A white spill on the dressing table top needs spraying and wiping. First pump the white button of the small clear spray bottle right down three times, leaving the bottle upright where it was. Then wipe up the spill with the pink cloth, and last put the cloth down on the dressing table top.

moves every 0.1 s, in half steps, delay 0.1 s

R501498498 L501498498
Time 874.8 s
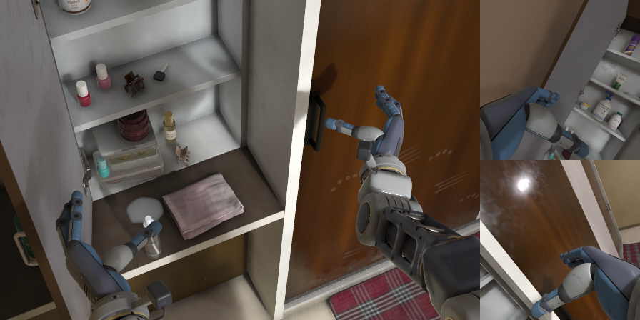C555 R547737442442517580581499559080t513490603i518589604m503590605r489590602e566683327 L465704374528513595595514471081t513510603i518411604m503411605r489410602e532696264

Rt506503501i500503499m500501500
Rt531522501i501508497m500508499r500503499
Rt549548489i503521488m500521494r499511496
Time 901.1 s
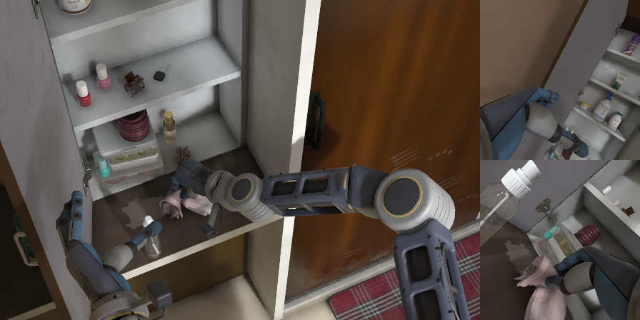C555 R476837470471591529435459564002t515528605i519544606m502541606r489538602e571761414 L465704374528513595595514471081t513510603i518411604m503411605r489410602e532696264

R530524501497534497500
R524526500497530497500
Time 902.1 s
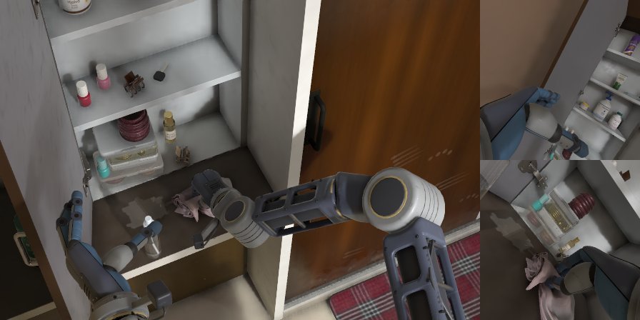C555 R482844471481593533455462581002t514528605i519544606m502542606r489538602e566761414 L465704374528513595595514471081t513510603i518411604m503411605r489410602e532696264

R501496498t499501498i499508500m501514500r499521502
R501494498t499484499i500523500m499529501r499531501
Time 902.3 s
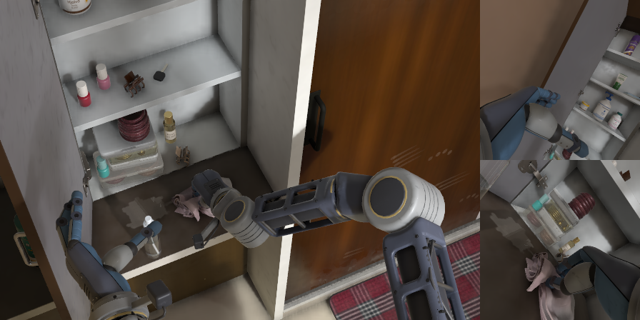C555 R482844470482593533455462581003t513527605i516544606m503544606r489542603e566761414 L465704374528513595595514471081t513510603i518411604m503411605r489410602e532696264

R500490500t500479499i502524499m501524499r500522499
R498482499t500478500i501518498r502510498e507492499
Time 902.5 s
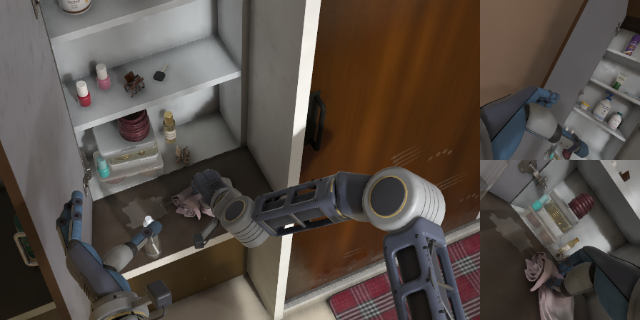C555 R483843470482593533455463581024t512522604i517556606m502561607r488562604e566760414 L465704374528513595595514471081t513510603i518411604m503411605r489410602e532696264

R500468496t500490500i501510499m501505499r501505498
R502456495t500498500i500504500
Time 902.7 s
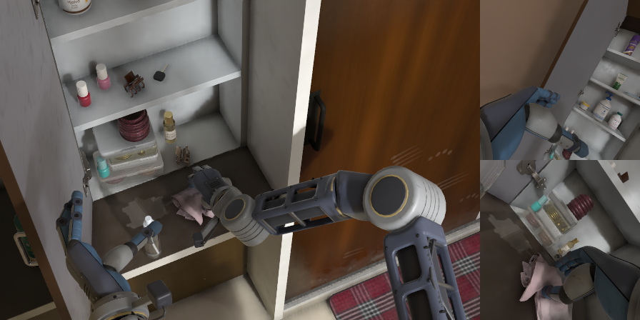C555 R482842470482593532455463581047t512508604i517568605m503569605r489566603e567758413 L465704374528513595595514471081t513510603i518411604m503411605r489410602e532696264

R508442488i500501500
R513436477
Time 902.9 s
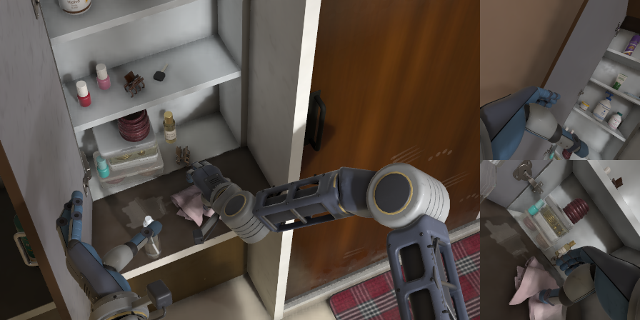C555 R483836470482593533455462581050t512508604i518570605m503570605r489569602e567753412 L465704374528513595595514471081t513510603i518411604m503411605r489410602e532696264

R520434465r500501500e526440486
R524440456e532444484
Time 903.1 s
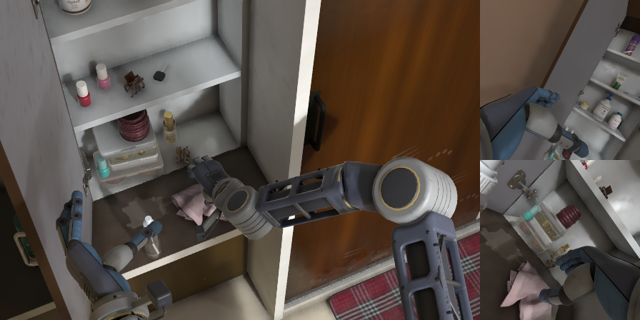C555 R484829467482593533455462581049t512508604i518570605m503570605r489570602e570746411 L465704374528513595595514471081t513510603i518411604m503411605r489410602e532696264

R526454457
R521468463
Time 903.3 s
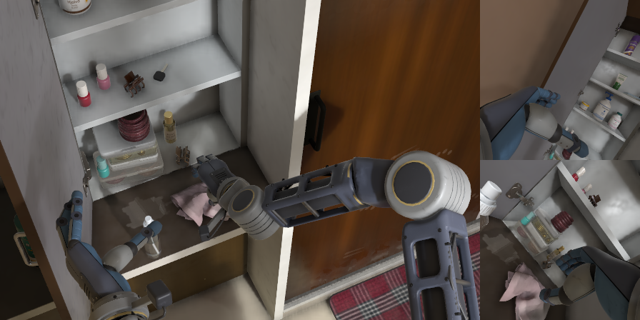C555 R487823462482593533455462581049t512508604i518570605m503570605r489570602e573740409 L465704374528513595595514471081t513510603i518411604m503411605r489410602e532696264

R510482478
R503492493
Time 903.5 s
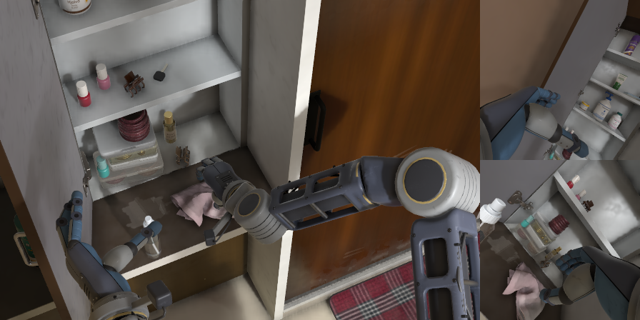C555 R489820459482593533455462581049t512508604i518570605m503570605r489570602e575738408 L465704374528513595595514471081t513510603i518411604m503411605r489410602e532696264

hold
R501498498
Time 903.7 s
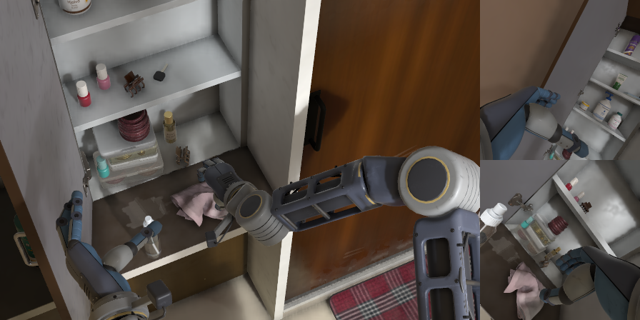C555 R489820458482593533455462581049t512508604i518570605m503570605r489570602e575738408 L465704374528513595595514471081t513510603i518411604m503411605r489410602e532696264

hold
hold
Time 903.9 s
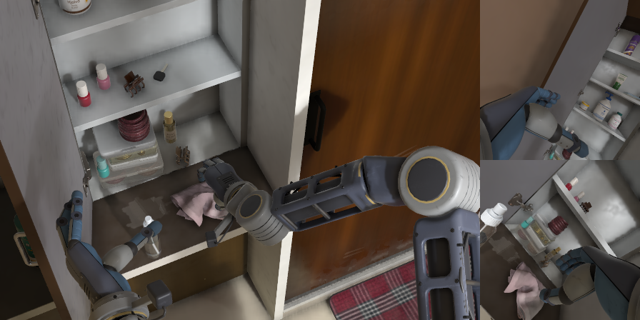C555 R489820458482593533455463581049t512508604i518570605m503570605r489570602e575738408 L465704374528513595595514471081t513510603i518411604m503411605r489410602e532696264

hold
hold
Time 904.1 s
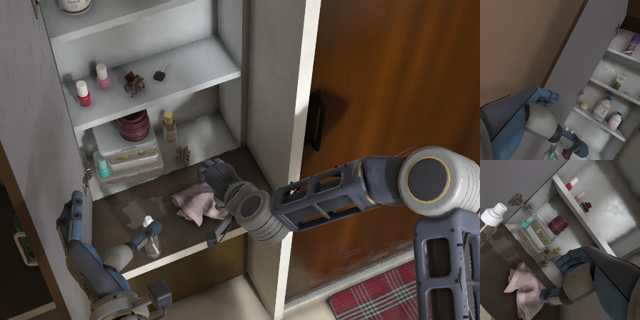C555 R489820458482593533455462581049t512508604i518570605m503570605r489570602e575738408 L465704374528513595595514471081t513510603i518411604m503411605r489410602e532696264

hold
hold
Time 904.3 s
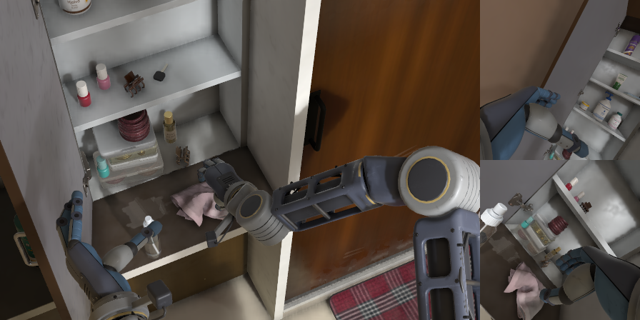C555 R489820458482593533455463581049t512508604i518570605m503570605r489570602e575738408 L465704374528513595595514471081t513510603i518411604m503411605r489410602e532696264

hold
hold
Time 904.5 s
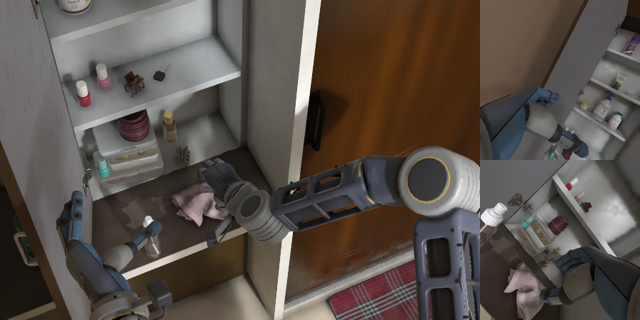C555 R489820458482593533455463581049t512508604i518570605m503570605r489570602e575738408 L465704374528513595595514471081t513510603i518411604m503411605r489410602e532696264

hold
hold
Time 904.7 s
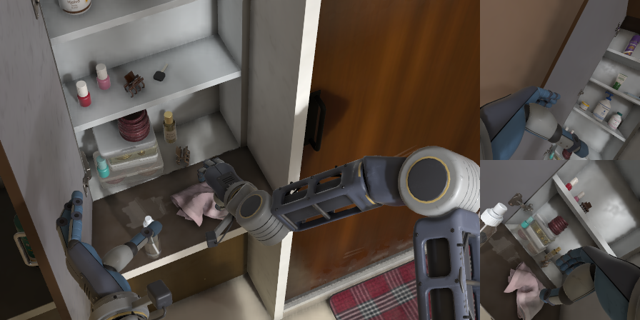C555 R489820458482593533455463581049t512508604i518570605m503570605r489570602e575738408 L465704374528513595595514471081t513510603i518411604m503411605r489410602e532696264

hold
hold
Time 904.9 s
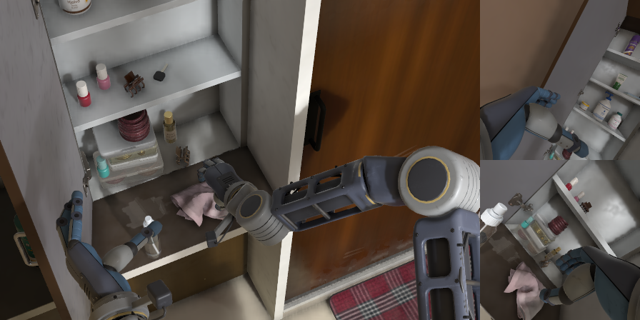C555 R489820458482593533455463581049t512508604i518570605m503570605r489570602e575738408 L465704374528513595595514471081t513510603i518411604m503411605r489410602e532696264

hold
hold
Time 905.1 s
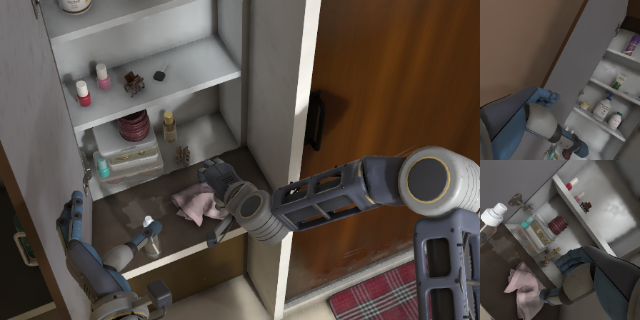C555 R489820458482593533455463581049t512508604i518570605m503570605r489570602e575738408 L465704374528513595595514471081t513510603i518411604m503411605r489410602e532696264

done
